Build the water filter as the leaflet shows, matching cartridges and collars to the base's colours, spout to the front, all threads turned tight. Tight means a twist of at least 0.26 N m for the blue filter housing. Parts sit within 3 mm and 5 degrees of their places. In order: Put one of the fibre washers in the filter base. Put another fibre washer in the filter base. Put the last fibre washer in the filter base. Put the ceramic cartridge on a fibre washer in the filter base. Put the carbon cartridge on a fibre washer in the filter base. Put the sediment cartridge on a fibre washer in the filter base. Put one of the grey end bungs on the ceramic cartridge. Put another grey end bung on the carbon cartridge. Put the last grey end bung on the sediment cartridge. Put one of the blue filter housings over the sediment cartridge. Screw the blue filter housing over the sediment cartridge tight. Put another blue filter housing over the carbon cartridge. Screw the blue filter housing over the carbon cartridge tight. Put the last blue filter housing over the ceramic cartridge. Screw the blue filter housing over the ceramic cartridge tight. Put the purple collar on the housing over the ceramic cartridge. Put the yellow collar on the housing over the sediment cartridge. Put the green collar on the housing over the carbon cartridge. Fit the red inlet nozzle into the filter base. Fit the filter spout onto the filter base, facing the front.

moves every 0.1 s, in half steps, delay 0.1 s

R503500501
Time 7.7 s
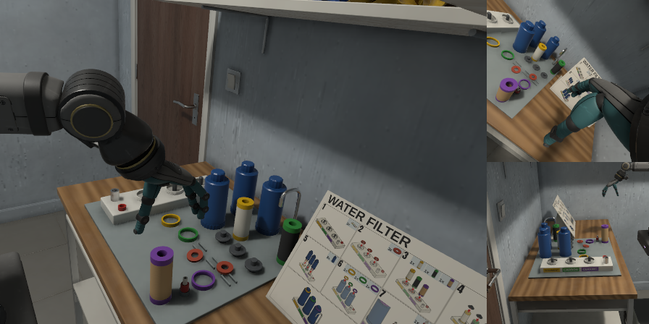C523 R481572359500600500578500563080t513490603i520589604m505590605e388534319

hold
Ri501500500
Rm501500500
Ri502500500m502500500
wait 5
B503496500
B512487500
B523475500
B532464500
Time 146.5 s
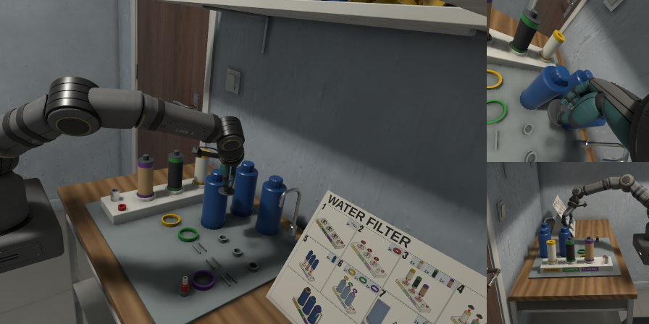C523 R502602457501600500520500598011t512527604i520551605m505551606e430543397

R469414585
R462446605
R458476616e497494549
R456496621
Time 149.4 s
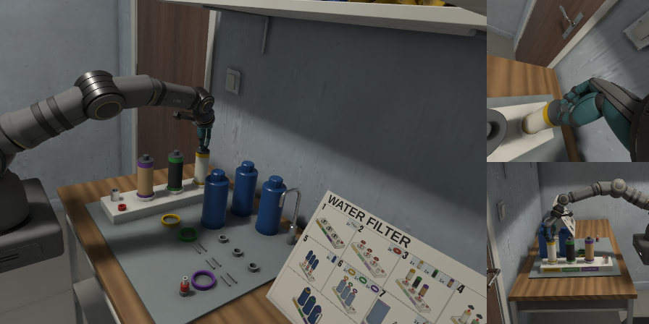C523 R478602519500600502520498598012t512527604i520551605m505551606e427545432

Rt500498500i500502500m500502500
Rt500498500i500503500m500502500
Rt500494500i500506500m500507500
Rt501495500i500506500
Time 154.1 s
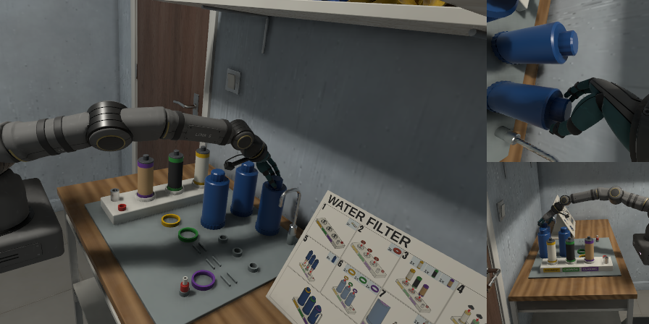C523 R537604474561579488519501598055t512505604i520573605m505573605e436558419

R502500499t501509500i500491500m500492500
Rt500513500i500487500m500488500
Rt500503500i500499500m500499500
Rt500508499i500497500m500497499
Rt501515497i499495499m500495498
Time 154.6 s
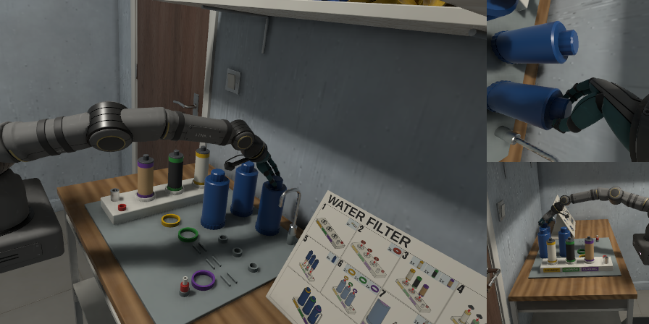C523 R537605474561579488519501598038t513513605i520564605m505565606e436558419

Rt501520496i499491499m500491498
Rt501517497
Rt501519496i499488498m500489497
hold
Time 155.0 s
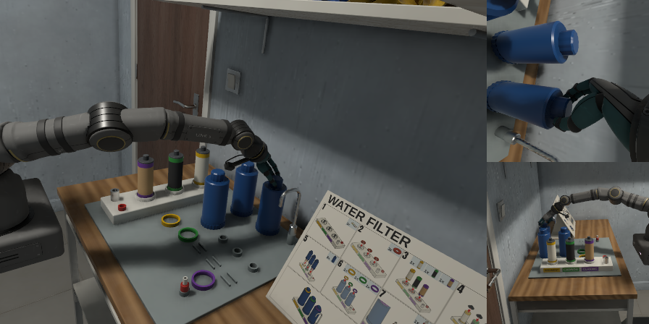C523 R538605474561579488519501598036t513516604i520565605m505565605e436558419

hold
hold
R498476501
R498450501
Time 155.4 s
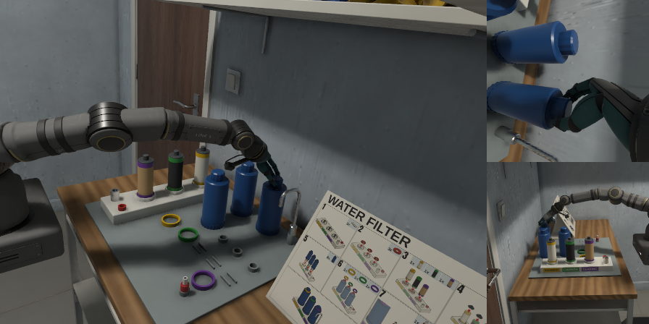C523 R538604474561579488519501598035t512516604i520564605m506564605e436558419

R496414502
R494388501
R487372499500498500500
R478364499500496500500
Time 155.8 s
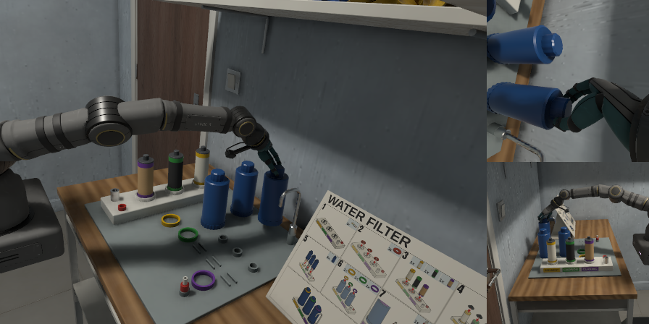C523 R537593474561579488519501598035t513516604i520564605m506564605e435555420

R465366500500494500500
R454370500502494499500
R436380499502492499500
R418394501500490500500e452408449
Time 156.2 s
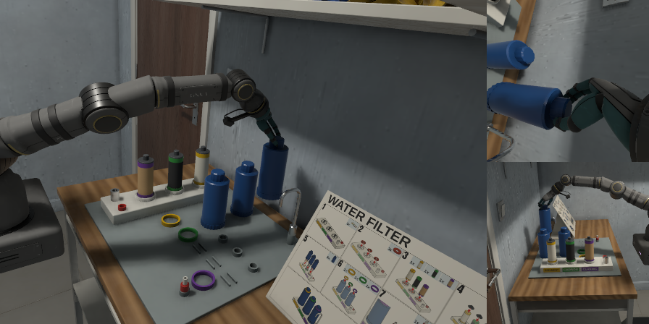C523 R532570474561579489516500599035t513516604i520564605m506564605e432548422

R396414505500488500500t502520495
R384434513500484500500
R379454532500480500500
R382470550499476503500
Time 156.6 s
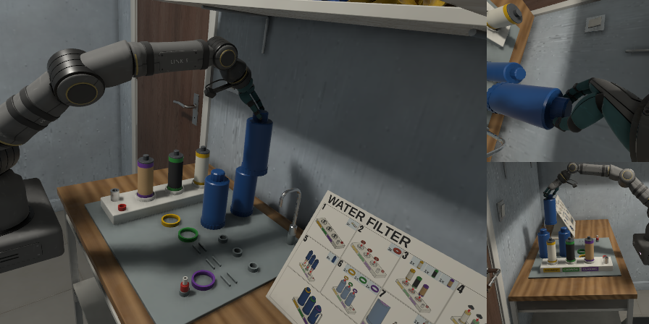C523 R516554475562578494510500600035t513516604i520564605m506564605e421531412

R393486574499472503500
R406496590501468502500
R419506605501466502500
R428512611501464502500
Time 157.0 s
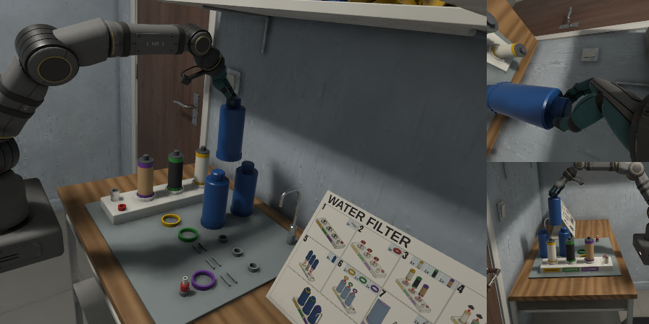C523 R497551487562579503494500600035t513516604i520564605m506564605e413524410

R433516613500462500500
R436514610500460500500
R443512596500462500500
R451508580501464502500
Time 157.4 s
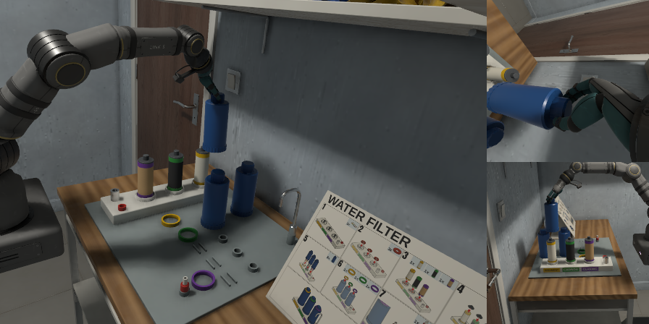C523 R485553506559579517472501596035t513516604i520564605m506564605e416527416

R467508555500470500500
R478508535502476499500
R488506518502486499500
hold
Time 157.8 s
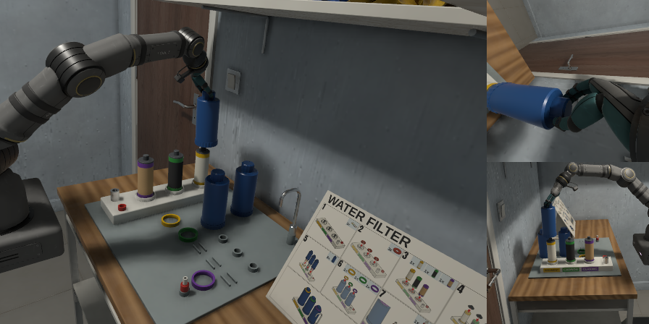C523 R478555518555579527455501589035t513516604i520564605m506564605e420532422

hold
hold
R501498497
hold
hold
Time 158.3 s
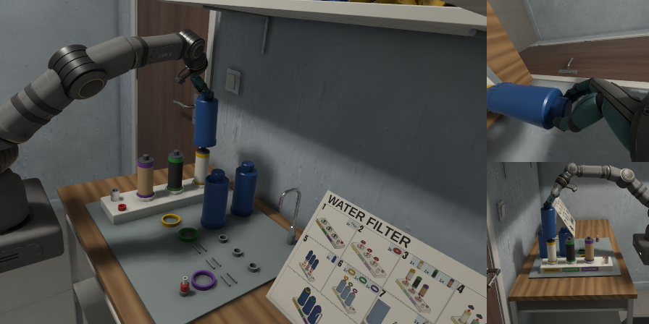C523 R477555519554579530452500588035t513516604i520564605m506564605e420532423

R501498497
hold
R501498497
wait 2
R501504497497500503500
R501514497495500504500
R501528497495500504500
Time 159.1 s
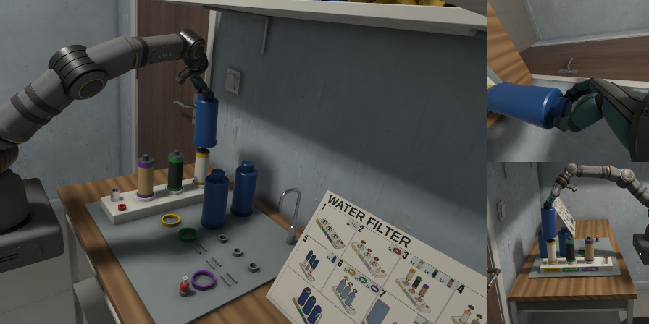C523 R477556519553579529452500588035t513516604i520564605m506564605e420532423

R501542497
R501562497
R501578497
R499592498
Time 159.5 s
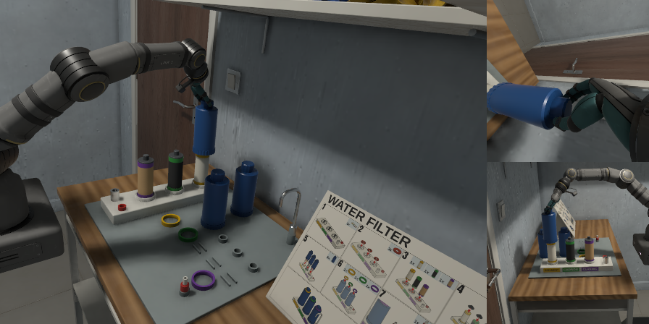C523 R478564519553580528452501588035t513516604i520564605m506564605e421533422

R499598498
R499596498
R501590497
R501576497
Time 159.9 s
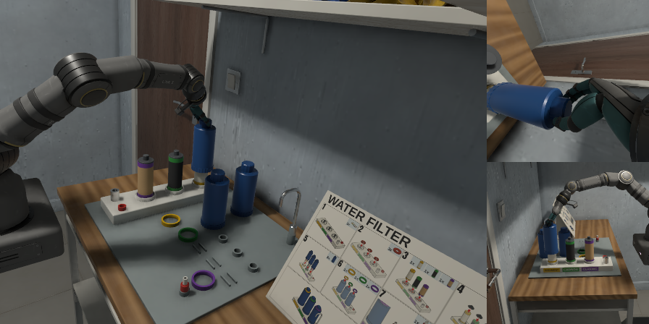C523 R477581519552581528452501588035t513516604i520564605m506564605e424535419

R499560498
R497544499
R499532498
R499520498
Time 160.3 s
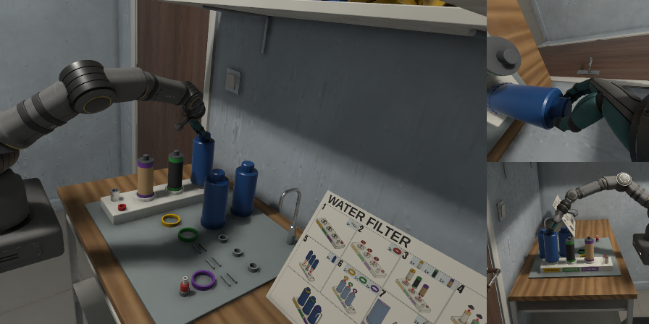C523 R477592519552581528452501588035t513516604i520564605m506564605e426538418

R502510499
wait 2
Rt501515497i499491499m500492499
Rt500505500i500497500m500497500
Rt500499500i500501500m500501500
Rt500499500i500501500
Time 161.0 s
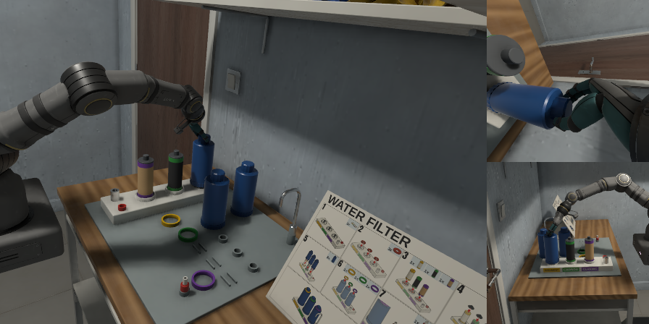C523 R477593519553580528452501588037t512515605i520565606m505565606e427539419

R501502497t500498500i500502500m500502500
Rt500498500i500502500m500502500
Rt500493500i500505500m500505500
Rt500493500i500507500m500507500
Ri500507500m500505500
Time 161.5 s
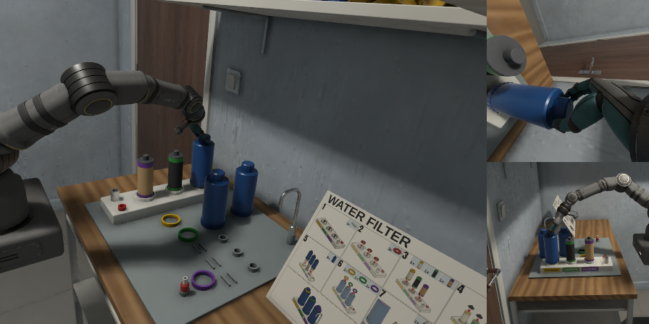C523 R477594519552581528452501588043t512512605i520568606m505568605e427539418

Ri500506500m500501500
R500498500498500501500i500501500
R502498499496500506500i500497500
R503498501491500515500
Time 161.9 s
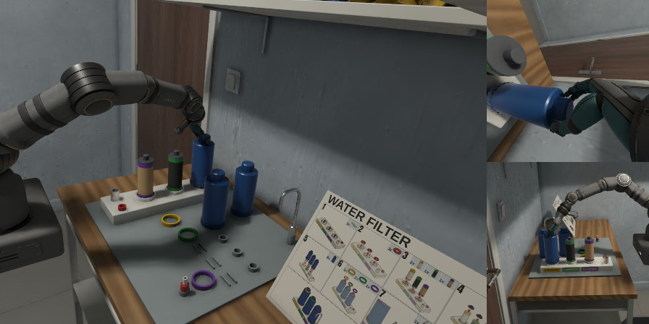C523 R477594519552581528452501588054t512507605i520575606m505572605e427539419

R505498502487500525500
R506498504482500534500
R506496504480500539500
R506496504477500543500
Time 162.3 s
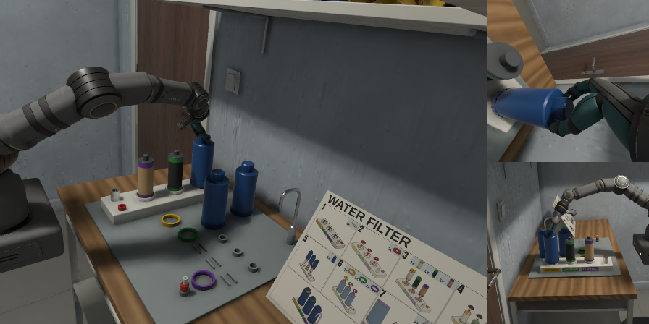C523 R478594519542588522452501588052t512507605i520572606m505572605e428543423

R506496504479500542500
R505500502483500531500
R501502497489500520500e470594598
hold
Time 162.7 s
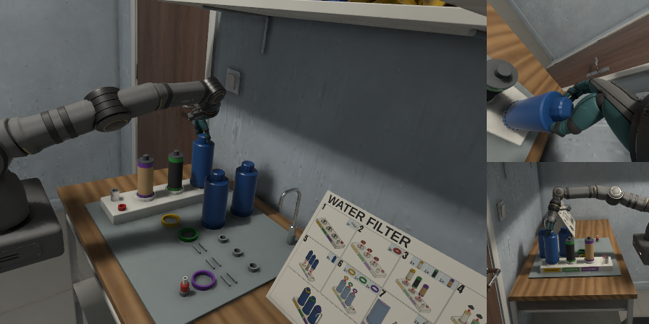C523 R478594519519598510451500587052t512507605i520572606m505572605e428556440

hold
hold
hold
hold
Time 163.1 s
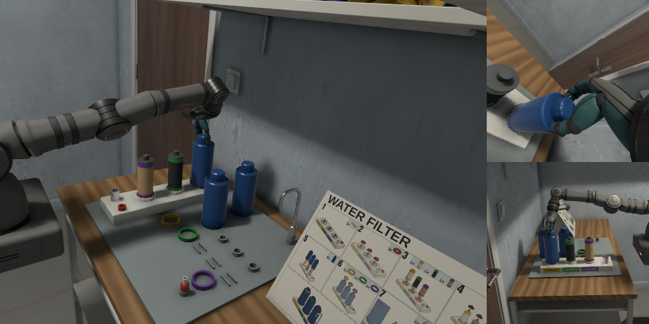C523 R478594519516598508451500587052t512507605i520572606m505572605e425564447

R504496500502510499500t500503500i500498500m500497500e520458456
R502496499503520501500t500508500i500492500m500492500
R499496498505526502500t500512500i500489500m500488500
R497498497505528502500t500511500i500489500m500488500
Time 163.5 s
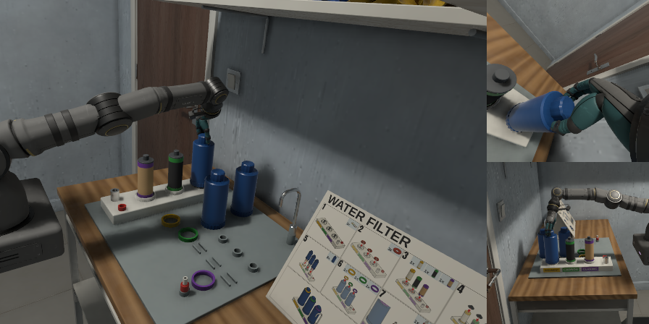C523 R478594519516598508458500591044t512511605i520567606m505567606e428558442

R499500498505528502500t501501500i500499500m500499500
R501498497505528502500t502512498i499495499m500495498
R503500497505528502500t504525493i498489497m499489495
R501498497505530502500t505531490i498485496m499484494
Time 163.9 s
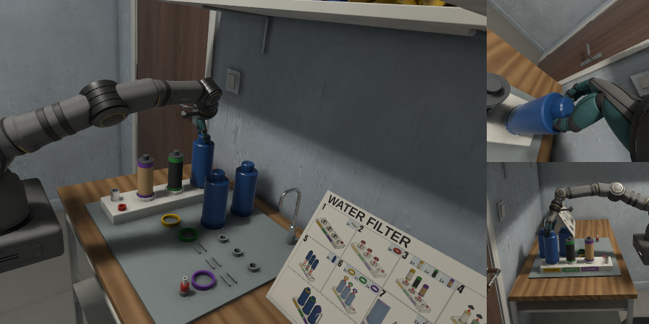C523 R478594519516598508473497596036t512515605i521564606m506565606e429550433

R501498497506536504500i498485496
R500498500511564506500t504532488i498481495m500481493
R500500500515594509500
R500502500517616510500
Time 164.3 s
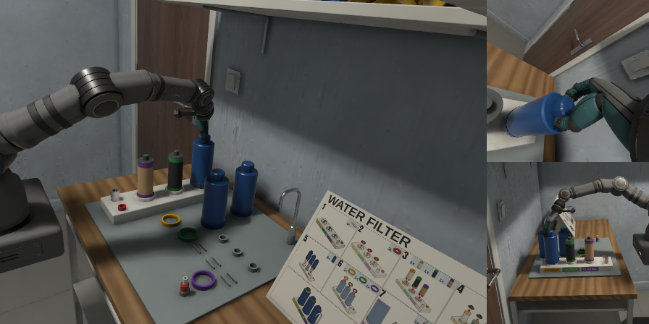C523 R478594519516598507501492600034t512517604i521563605m506564605e427543428

R499502498519622509500
R501502497521620508500
R503500497523618508500t509531489m498479493
R505500496523620508500
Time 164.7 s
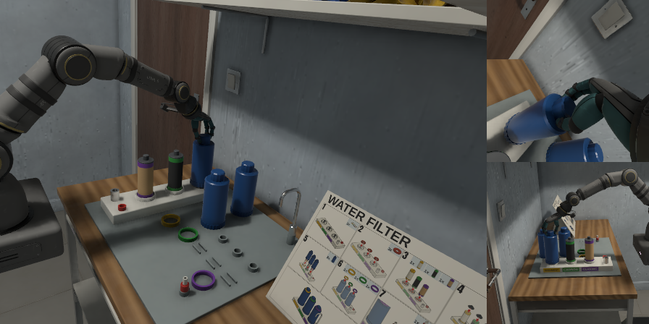C523 R477594519515599506566486574033t508519603i522564605m506566606e410529435

R506498498523624508500
R506498498520628507500t507529490i496479494
R504498498519626505500t504525492i496482495m500482494
R502498499513594501500t499511498i499492499m500493498
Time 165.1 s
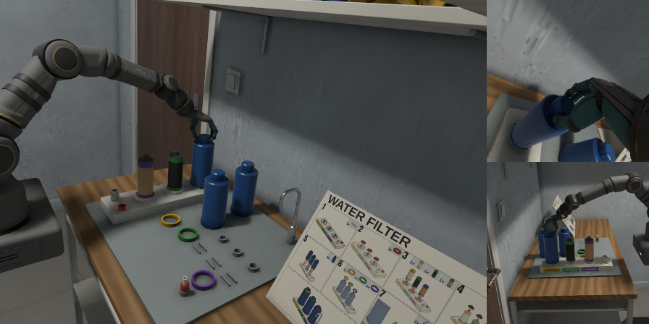C523 R478594519513599508599486509033t516518604i521564606m504563606e395533451

R499498498508552499500t496501499i501501500m500503500
Rt496501499i501502500m500504500
Rt498501499i501503500m500504500
Rt498500500i500503500m500504500
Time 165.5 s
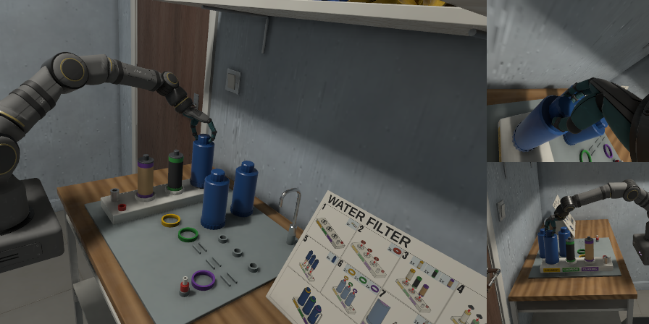C523 R478594519515598508596487477038t514515604i522566606m504566605e394541459

R502500499t499497500i500505500m500505500
R502500499500500500500t499491501i499507500m501507500
Rt499490501i499504500m501504500
Rt499494501i499501500m501501500
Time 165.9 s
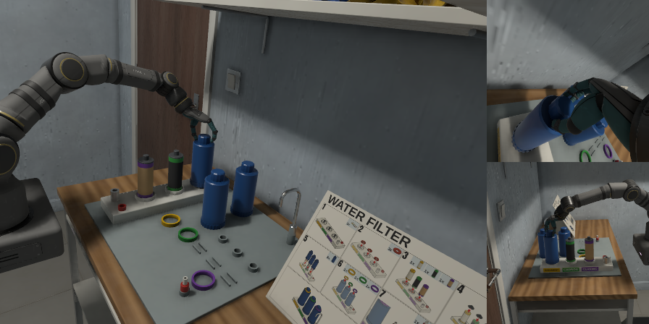C523 R478594519516598508596486477049t513510604i522572606m505572605e394541459

R500500500500498500500t500499500i499499500
R502500499495468498500
R502498499489428494500
R501498497483396492500
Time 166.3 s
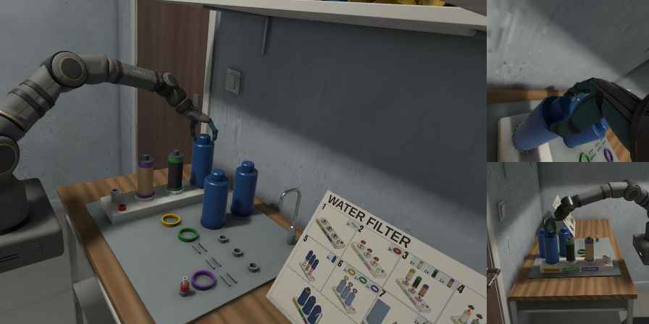C523 R478594519516598508598485486053t513507604i520572606m505572605e394540458

R500500496483384490500
R499502498481382491500
R501502497481382491500
R503502497483384490500
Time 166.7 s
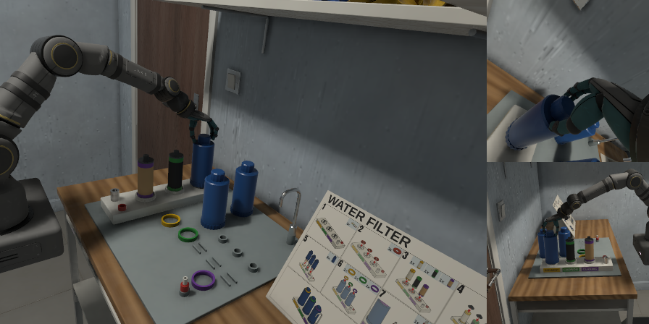C523 R477594519515599507584483551051t515508604i520572606m506572605e397530447

R506500498483384490500t497499501
R506498498485382491500
R506496499485380491500t497500501i500501500
R509496496491404493500t498499500i500495500m500494500
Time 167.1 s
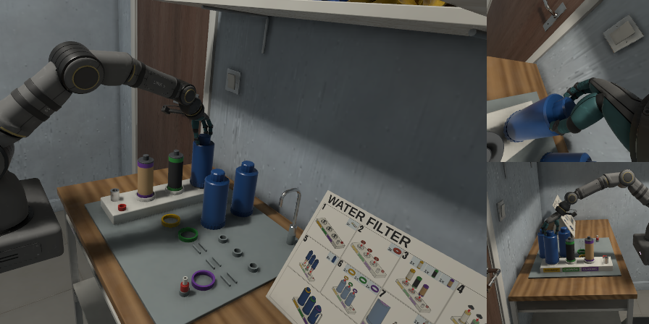C523 R477594519516599505531490595051t514508605i520572606m506572605e416532431

R507496495497442497500t500497500i500490500m500488500
Ri500490500m500488500
Ri500489500
Rt500503500i499497499m500498499
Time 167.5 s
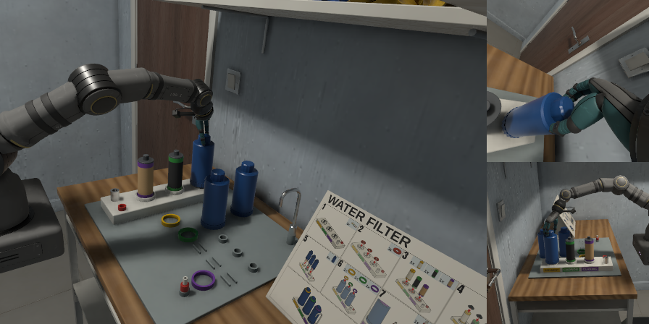C523 R478594519516598508497492600046t513506605i521565606m505564606e426541428

Rt501515499i499493498m500494497
Rt501527495i498488496m499488495
Rt502531492i498483496m499484494
hold
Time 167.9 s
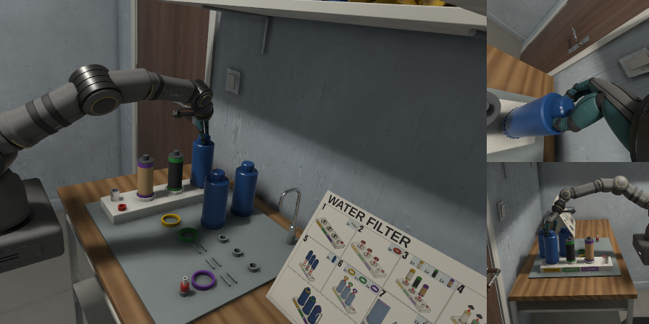C523 R478594519516598508497492600035t513515604i520563605m505563605e426542428

Rt503529490i498478494m500479493
R501498497503526503500
R499498498509564505500
R498500496514598507500
R498502494517614510500
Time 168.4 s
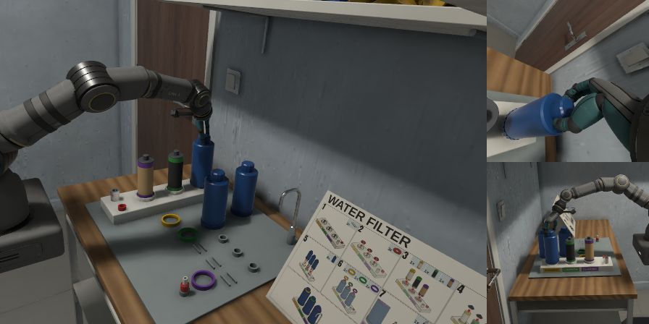C523 R478594520516598508510491599034t512514604i522561605m505561605e424539428

R499502494520616511500
R501502493520618511500t507530491i496481495
R501500493521618508500e394500593
R502500495521622508500t509529491i496479494
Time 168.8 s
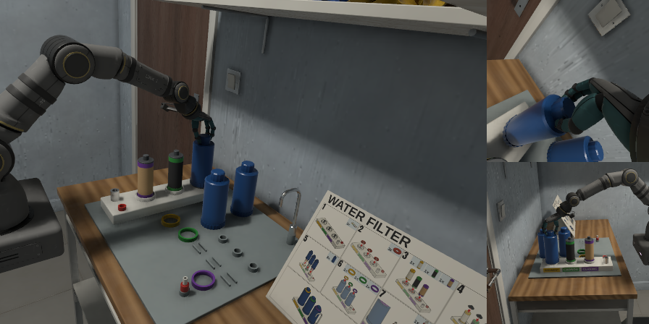C523 R478594519515599507569485571034t509516603i522562606m506563606e406529439

R502498495522624506500
R500498496522624506500
R499498498519606503500t502517497i498487498m499488497
R497498499512568502500t497502500i500499500m500500501
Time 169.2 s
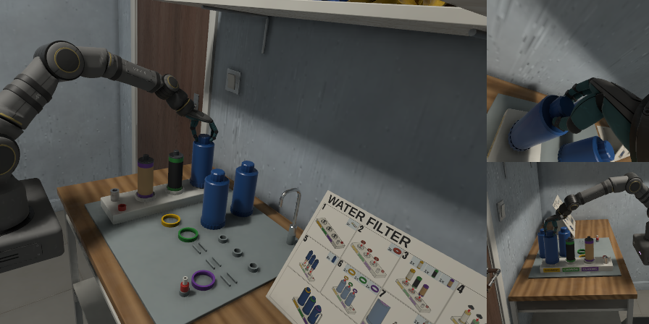C523 R478594519514599507599486506034t515515604i521562606m506561605e395535454

Rt497500500i500502500m500502501
Rt498500499m501503500
Rt499499499i500502499m500503499
Rt499498500i500502500
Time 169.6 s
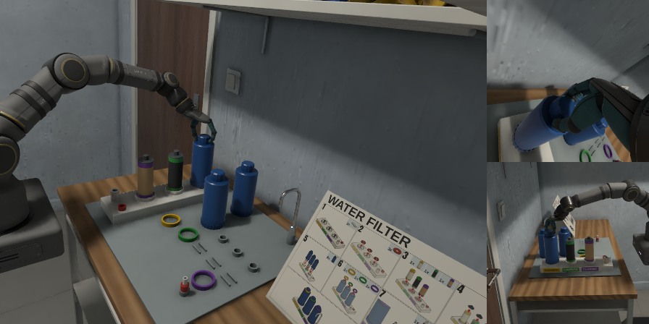C523 R478594519515599508596487477038t513514604i521565606m506564606e395541459

Rt500494500i499507499m500507499
Rt500493501i499508500m500507500
Rt500495501i499505500m500505500
Ri499501500
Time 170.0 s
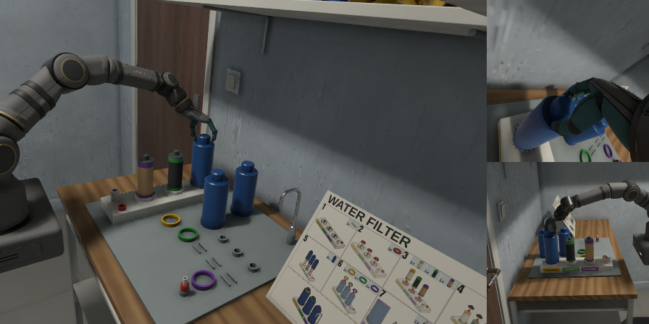C523 R478594519516598508596487477051t512508604i521572606m506571605e395541459

R502500499497482499500
R504500498491444495500
R503498497486408493500
R500500496483388490500t500501500
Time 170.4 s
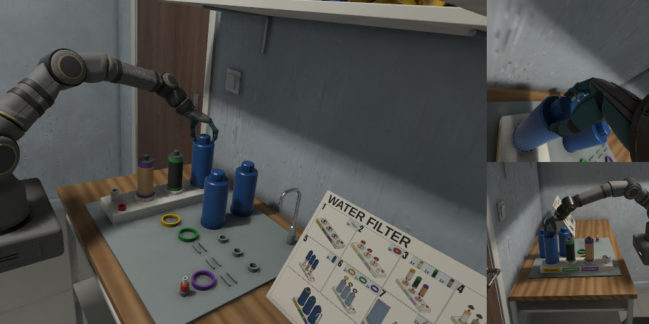C523 R478594519515598508599485494053t513506605i520572606m506572605e394539457

R500502496481382491500
R499504498481382491500
R503504497483382490500
R504502498483382490500
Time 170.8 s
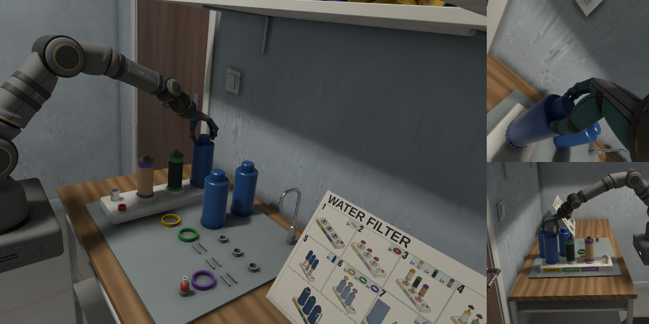C523 R477594519515599507579484560051t514509605i520572606m506572605e400529444

R506500498485382489500t497498500
R506498499485382489500
R509496496488392492500t498499500i500497500m500496500
R509496496493426494500i500492500m500490500
